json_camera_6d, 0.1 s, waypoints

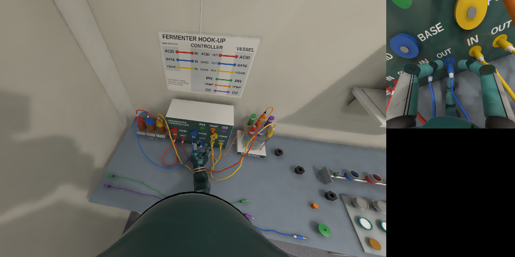R 49 100 877, 17 -59 79, 53 73 43, 36, tips 0 -26 152, 23 13 152, -23 13 152. Base. Camera 815, 0 -61 -79
{"arm": {"position": [0.049, 0.100, 0.877], "rotation": [0.833, -0.347, -0.432, 0.528, 0.731, 0.431], "gripper": 0.036, "thumb": [0.000, -0.026, 0.152], "index": [0.023, 0.013, 0.152], "middle": [-0.023, 0.013, 0.152]}, "base": [0.000, 0.000, 0.000]}

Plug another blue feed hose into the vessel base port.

{"arm": {"position": [0.049, 0.100, 0.878], "rotation": [0.835, -0.346, -0.429, 0.525, 0.734, 0.431], "gripper": 0.030, "thumb": [0.000, -0.021, 0.152], "index": [0.019, 0.011, 0.152], "middle": [-0.019, 0.011, 0.152]}, "base": [0.000, 0.000, 0.000]}
